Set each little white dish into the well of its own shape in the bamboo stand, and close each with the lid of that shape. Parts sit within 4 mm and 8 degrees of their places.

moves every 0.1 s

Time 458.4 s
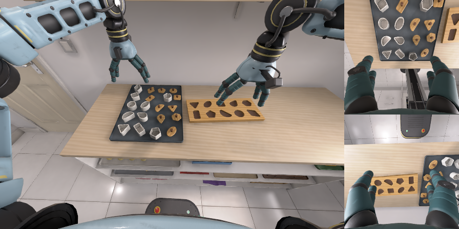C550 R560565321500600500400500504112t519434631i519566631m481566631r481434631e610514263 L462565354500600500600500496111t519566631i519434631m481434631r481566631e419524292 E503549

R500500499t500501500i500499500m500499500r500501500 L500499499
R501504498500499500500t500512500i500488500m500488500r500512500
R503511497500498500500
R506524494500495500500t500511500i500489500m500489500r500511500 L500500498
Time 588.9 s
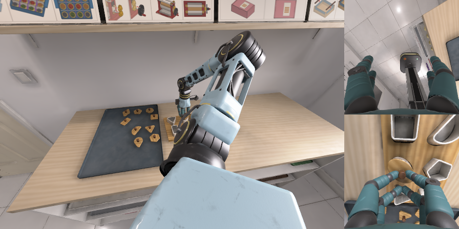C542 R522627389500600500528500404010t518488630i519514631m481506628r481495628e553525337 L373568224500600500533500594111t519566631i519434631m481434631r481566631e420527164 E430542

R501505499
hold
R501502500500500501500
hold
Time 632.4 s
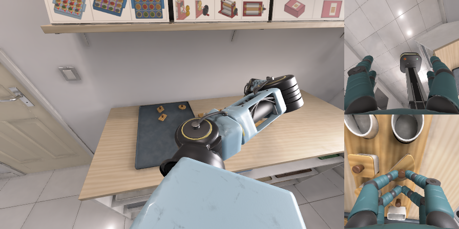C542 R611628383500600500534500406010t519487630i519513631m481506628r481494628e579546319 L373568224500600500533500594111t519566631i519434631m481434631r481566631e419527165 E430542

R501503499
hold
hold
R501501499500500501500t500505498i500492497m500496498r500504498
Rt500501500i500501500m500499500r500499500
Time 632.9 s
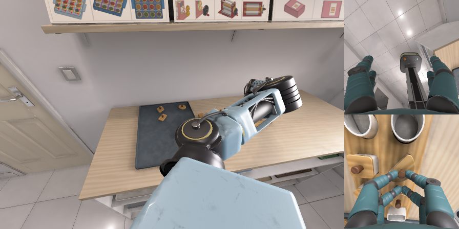C542 R611628383500600500534500406011t519487630i519514631m481506628r481494628e579547320 L373568224500600500533500594111t519566631i519434631m481434631r481566631e419527165 E430542

Rt500498500i500502500m500502500r500498500
Rt500496500i500504500m500504500r500496500
Rt500493500i500506500m500509501r500492501
Rt500493500i500506500m500510502r500490502
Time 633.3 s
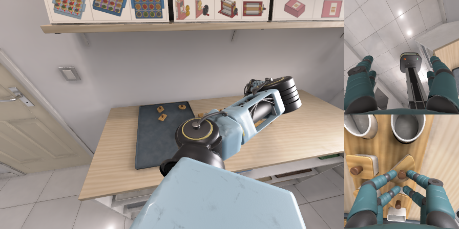C542 R611629383499600500534500406021t519482631i519519631m481512629r481488629e578547319 L373568224500600500533500594111t519566631i519434631m481434631r481566631e419527165 E430542

Rt500497500i500503500m500509502r500491502
Rm500507502
R500495498r500496501
R500488499t500500501
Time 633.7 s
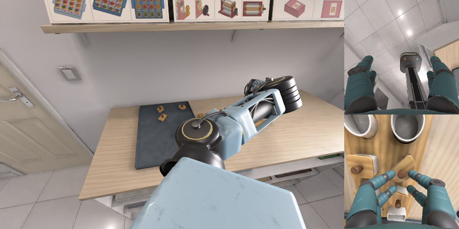C542 R611628383499600500534500406025t519480631i519521631m481519631r481481631e579547319 L373568224500600500533500594111t519566631i519434631m481434631r481566631e419527165 E430542

R494481499
R483478498m500501500
R466481498500501500500e500474488
R450486498
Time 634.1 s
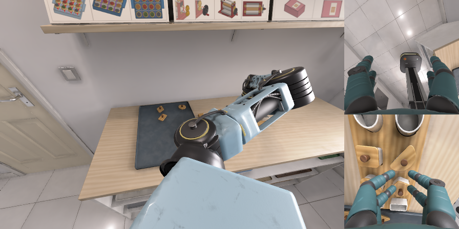C542 R604622383500600500534500406025t519479631i519521631m481520631r481480631e579540317 L372568224500600500533500594111t519566631i519434631m481434631r481566631e419527165 E430542

R438492498
R432496498500501501500
R430499498500501501500
R429500498500501501500
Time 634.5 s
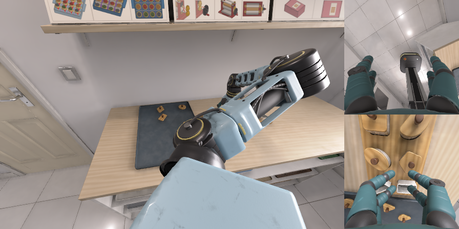C542 R582620383501600500533500406025t519479631i519521631m481520631r481480631e576530315 L373568224500600500533500594111t519566631i519434631m481434631r481566631e419527165 E430542

R429500498500501501500e487483508
R429500498500501501500e487487510
R430500498500502501500
R430500497
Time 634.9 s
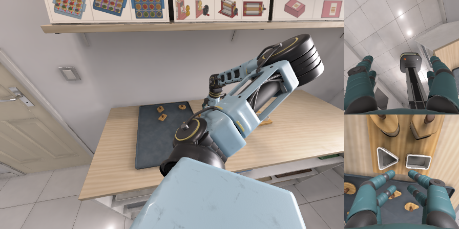C542 R558620382501600500531500405025t519479631i519521631m481520631r481480631e571524318 L373568224500600500533500594111t519566631i519434631m481434631r481566631e419527165 E430542

R430501497
R430503497500501501500
R436510498
R446519498500501501500e483510526
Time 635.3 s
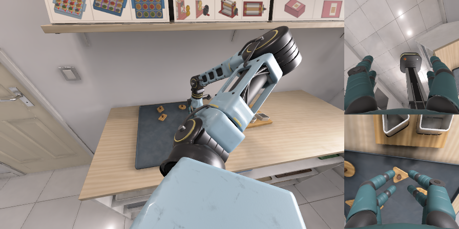C542 R536622382501600500530500405025t519479631i519521631m481520631r481480631e564522325 L373568224500600500533500594111t519566631i519434631m481434631r481566631e420527165 E430542

R462524498
R477523498
R489516498
R496508498
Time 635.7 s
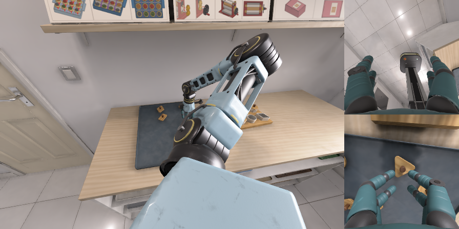C542 R527629382500600500530500405025t519479631i519521631m481520631r481480631e560526331 L373567224500600500533500594111t519566631i519434631m481434631r481566631e420526164 E430542

R499503498
hold
hold
hold
R501504498500502500500
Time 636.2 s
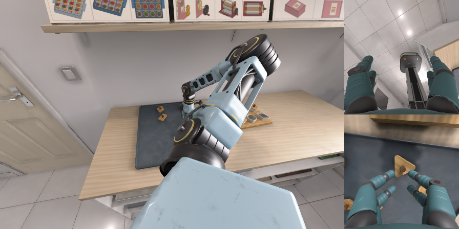C542 R527630382500600500530500404025t519479631i519521631m481520631r481480631e560526332 L373567224500600500533500594111t519566631i519434631m481434631r481566631e420526164 E430542

R501509497500503500500
R501514497
R501517498
R501515499
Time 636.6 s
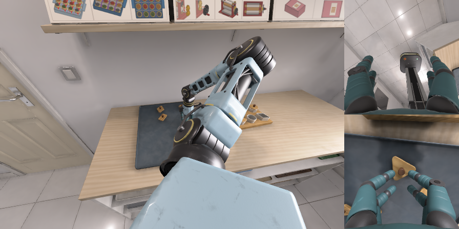C542 R527635381500600500527500404025t519479631i519521631m481520631r481480631e559528334 L373567224500600500533500594111t519566631i519434631m481434631r481566631e420527165 E430542

R501511499
R501506499
hold
hold
hold
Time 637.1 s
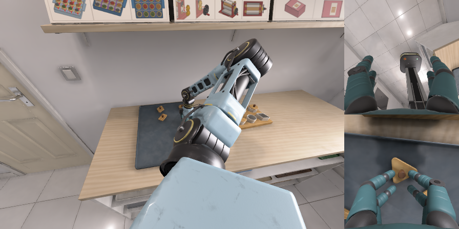C542 R527637381500600500527500404025t519479631i519521631m481520631r481480631e558529335 L373567224500600500533500594111t519566631i519434631m481434631r481566631e420526164 E430542

Rt500506499i500495500m500494500r500505500
Ri500490500m500490500r500510500
Rt500506500i500493500m500495500r500504500
Rt500504500m500495500r500504500
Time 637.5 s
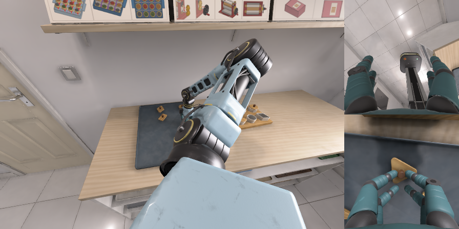C542 R527637381500600500527500404013t519485631i519514631m481514631r481486631e558529335 L373567224500600500533500594111t519566631i519434631m481434631r481566631e420526164 E430542

Rt499500500i500499500m500499500
Rt500503498i500493497m500493497r500507497
Rt500507497i500487495m500488495r500512495
Rt500510496i500484493m500485493r500515494
R500498498m500489495r500510495
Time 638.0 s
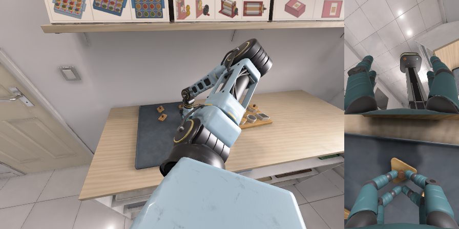C542 R527637381500600500527500404010t519486630i519512630m481506628r481494628e558529335 L373567224500600500533500594111t519566631i519434631m481434631r481566631e420527164 E430542

R500492498t500510496i500485494r500509496
R501483499
R501470499
R501460499
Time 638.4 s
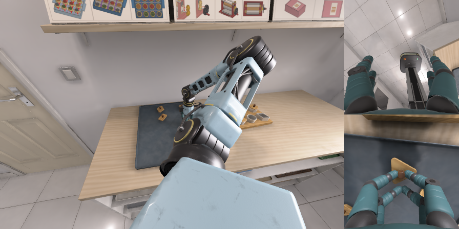C542 R527633381500600500527500404010t519486630i519512631m481506628r481494628e559527333 L373567224500600500533500594111t519566631i519434631m481434631r481566631e420527164 E430542

R504459500
R510464503
R524473509
R539481515499501500500e513503489
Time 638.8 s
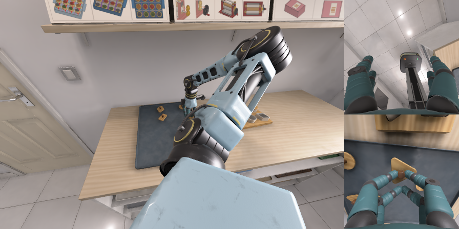C542 R530620383500600501527501404010t519486630i519512631m481506628r481494628e562522328 L373568224500600500533500594111t519566631i519434631m481434631r481566631e420527165 E430542

R551489519t500508497i500487494m500493497r500506497
R556495521500502500500t500505499i500492497m500498500r500502500
R555499520t500506498i500490496m500496499r500503499
R549501517t500507498i500488496m500494498r500505498
